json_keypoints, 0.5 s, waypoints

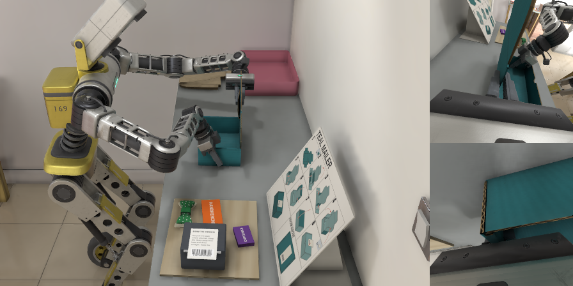R 470 -117 20, 45 -4 -89, 9 100 0, 9. L 558 74 165, -8 -90 -42, -100 9 0, 9. Base. Camera 380 -1558 1001, 4 85 -53, 100 -5 0
{"right": {"points": [416.3, -112.1, 126.9, 468.7, -131.3, 19.7, 471.2, -102.9, 19.6]}, "left": {"points": [567.5, 182.3, 215.0, 543.8, 75.0, 164.6, 572.8, 72.5, 164.7]}, "base": [0.0, 0.0, 0.000]}

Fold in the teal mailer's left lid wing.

{"right": {"points": [396.8, -112.3, 184.4, 449.6, -159.4, 78.9, 457.0, -76.1, 78.5]}, "left": {"points": [568.6, 181.9, 214.2, 544.1, 74.8, 163.7, 573.4, 72.2, 163.6]}}
